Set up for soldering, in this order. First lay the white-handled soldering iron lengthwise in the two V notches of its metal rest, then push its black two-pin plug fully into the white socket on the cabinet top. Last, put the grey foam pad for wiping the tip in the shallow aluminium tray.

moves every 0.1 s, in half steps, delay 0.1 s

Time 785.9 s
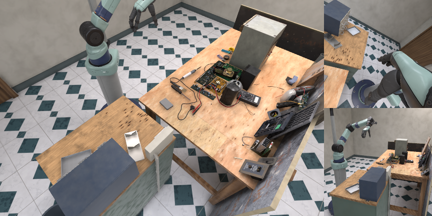C554 R479610451500600492414496448096t515488623i521606624m504606625r487607622l472604602e446588545

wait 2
Ri501500500r500489501l500498501
Ri502500500m501500500r500458494l502476507
Ri502500500m502500500r502437467l506446496
Rm502500500r503449447l507439468
Rr502477457l505461455
Rl501489465
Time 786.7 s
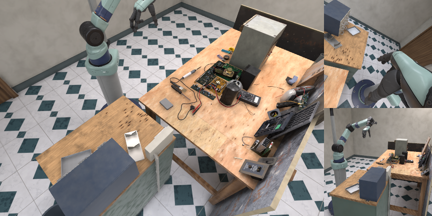C554 R479610451500600492414496448096t515488623i523606624m506606625r490540580l478541586e446588545

Rr500500496l500500486
Rt500501500i501499500m500499500r500501495l500501493
R517520507499486498500t500505501i500495501m500495500
R541550516496462495500t500505501i500495501
R565580526494442494500t500508501i500493501m500495500
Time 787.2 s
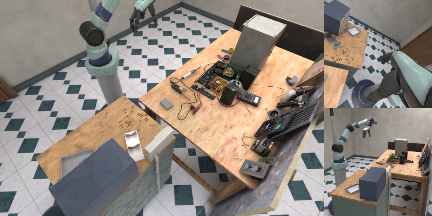C554 R480611451501600492416496446096t515491624i524602625m506603625r490540567l478539560e445588547

R579596531491430492500t500506500i500494500m500494500
R584602532491426492500t500506500i500495500
R586604533491422490500t500505500i500495500m500494500
R586604533491422490500t500506500i500495500m500490500
R587606535491422490500t500507500i500494500m500494500
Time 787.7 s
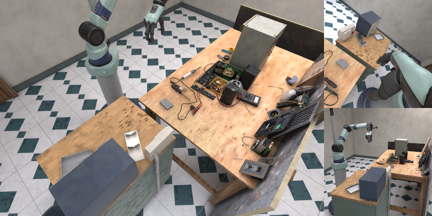C554 R494628456509599490445496417081t515500624i523594625m506596625r490540566l478539559e438589556

R587606535491422490500t500506500i500490500m500490500
R586606533491422490500t500507500i500494500m500494500
R588604533491422490500t500502500i501500500m500499500
R588604531491422490500t500512500i500496500m500496500r500500499l501501499
R588604531491422490500t500505500i500494500m500494500r501500500l501500500
